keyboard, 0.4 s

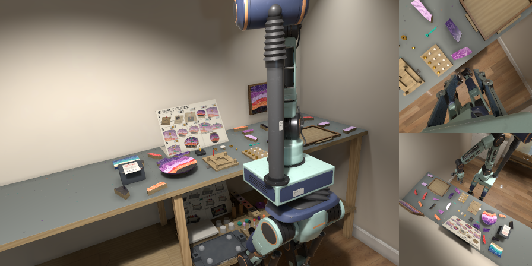R 404 416 1334, 4 100 4, 100 -5 2, 50. Base. Camera 648, -3 33 94, 99 11 0

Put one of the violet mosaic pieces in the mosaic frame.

> a103 f25 w23 i2 e13
